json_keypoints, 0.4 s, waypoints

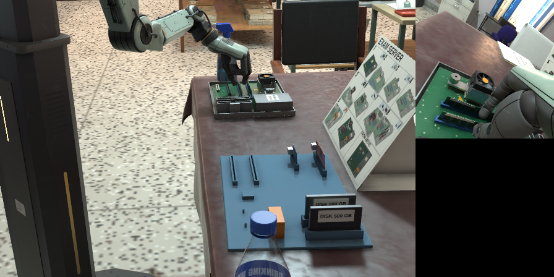R 657 48 831, 12 -8 -99, 53 -84 14, 3, tips 19 40 149, 21 72 150, 8 53 89, -14 48 79. Base. Camera -669 -1157 1398, 64 66 -40, 71 -70 -2
{"arm": {"points": [642.8, 58.5, 949.6, 651.4, 57.8, 829.4, 663.4, 38.8, 832.5], "thumb": [19.2, 40.5, 149.0], "index": [21.2, 71.7, 150.3], "middle": [8.3, 52.8, 89.1], "ring": [-13.5, 48.0, 79.5]}, "base": [0.0, 0.0, 0.000]}

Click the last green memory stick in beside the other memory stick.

{"arm": {"points": [643.9, 57.9, 942.8, 652.1, 55.0, 822.6, 664.0, 36.2, 826.0], "thumb": [19.3, 40.6, 149.0], "index": [20.7, 71.5, 150.2], "middle": [8.3, 52.9, 89.9], "ring": [-13.5, 48.0, 79.6]}}
